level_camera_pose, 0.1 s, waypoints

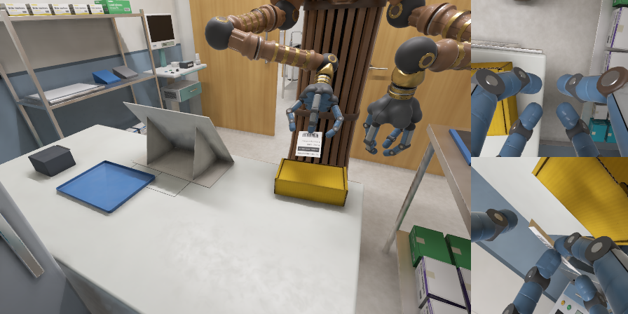R 244 348 740, -33 61 -72, 92 4 -39, 100, tips 0 -60 179, 18 3 181, 0 60 179, 4 1 171. L 447 377 659, 7 98 18, 91 -14 39, 31, tips 0 25 179, 25 0 179, 0 -25 178, -25 0 179. Base. Camera 549, -2 52 86, 100 4 0
R561587435467561428592504461100t500500500i500500500m500500500r500500500 L612594415507598518591486539031t500500500i500500500m500500500r500500500 B500500500

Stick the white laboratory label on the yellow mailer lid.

R561594432464556426591505459099t500501500i497500498m500499500r501500499 L598595407509597523590483540031m500499500 B501500500
